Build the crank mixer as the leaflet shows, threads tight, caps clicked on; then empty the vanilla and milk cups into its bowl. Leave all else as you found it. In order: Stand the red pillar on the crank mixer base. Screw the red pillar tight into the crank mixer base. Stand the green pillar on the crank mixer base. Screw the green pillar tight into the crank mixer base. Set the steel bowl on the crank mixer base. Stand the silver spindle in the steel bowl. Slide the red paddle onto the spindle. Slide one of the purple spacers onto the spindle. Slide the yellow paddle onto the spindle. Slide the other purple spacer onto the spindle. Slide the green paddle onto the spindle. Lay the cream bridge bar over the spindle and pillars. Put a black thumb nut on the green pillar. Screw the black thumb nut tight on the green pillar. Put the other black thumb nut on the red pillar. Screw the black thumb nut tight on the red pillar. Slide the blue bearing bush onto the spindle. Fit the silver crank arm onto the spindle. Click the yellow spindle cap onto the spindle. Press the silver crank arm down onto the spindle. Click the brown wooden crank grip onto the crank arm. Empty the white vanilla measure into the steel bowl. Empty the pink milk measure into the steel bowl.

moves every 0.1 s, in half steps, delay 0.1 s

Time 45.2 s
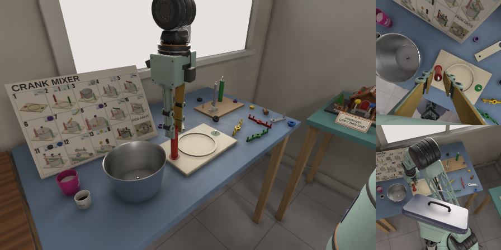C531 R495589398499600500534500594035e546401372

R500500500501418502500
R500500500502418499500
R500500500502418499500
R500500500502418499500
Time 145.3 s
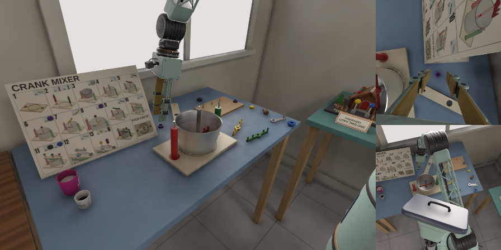C531 R476603454485599492454500589057e543427411

hold
R499520498
R498540497
R498552497
R500542500
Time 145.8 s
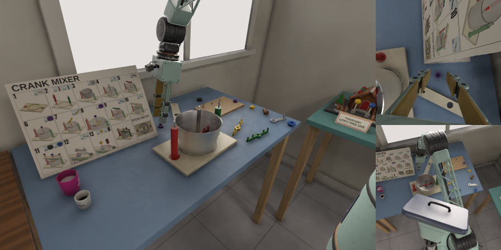C531 R476608453485599492454501589057e541430413

R500528500
R500516500
R502506499
hold
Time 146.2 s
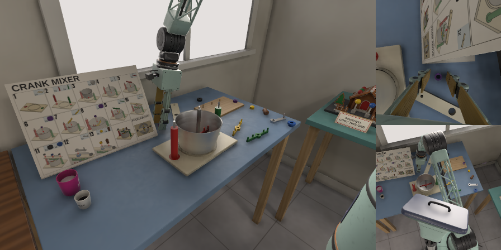C531 R476614453485598492454500589057e538435415

hold
R500500500500500500460
R498502501500500500460
R500502500500500500460
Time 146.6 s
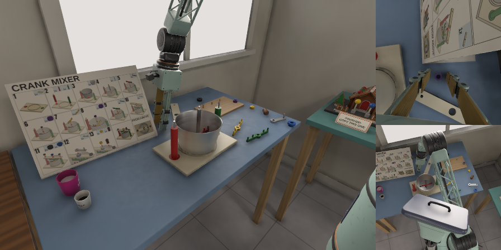C531 R476615453485598492454500589056e538435415

R500500500500500500460
hold
hold
hold
